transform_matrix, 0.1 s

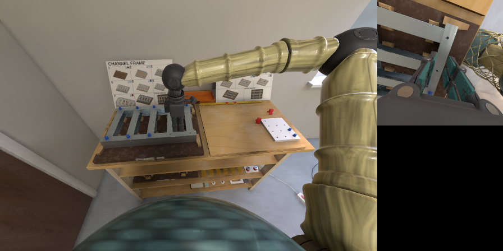R 539 49 132, 0 1 -100, -100 -9 -1, 25. Base. Head 0 46. Camera 131 0 553, 70 0 -72, 0 -100 0
matrix: 0.088 -0.996 0.004 0.539 -0.996 -0.088 0.014 0.049 -0.013 -0.005 -1.000 0.132; gripper: 0.025
base: 0.000 0.000 0.000
head: 0.000 0.800

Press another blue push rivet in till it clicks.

matrix: 0.087 -0.996 0.001 0.547 -0.996 -0.087 0.007 -0.018 -0.007 -0.002 -1.000 0.132
